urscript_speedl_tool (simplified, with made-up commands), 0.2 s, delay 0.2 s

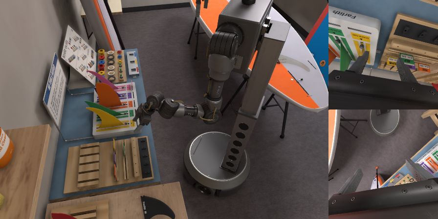R 202 597 1316, 0 100 0, -46 0 -89, 110. L -169 1009 833, -55 83 -9, 17 1 -99, 70. Base. Camera 1105, -1 73 68, 100 1 0

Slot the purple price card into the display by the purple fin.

right: speedl(in_tool([0.000, 0.000, 0.000, 0.00, 0.00, 0.00]), a=5)
right: rq_move(0)
left: speedl(in_tool([-0.103, 0.181, 0.109, 0.01, 0.00, 0.01]), a=5)
left: rq_move(92)
set_base([0.000, 0.000, 0.00])
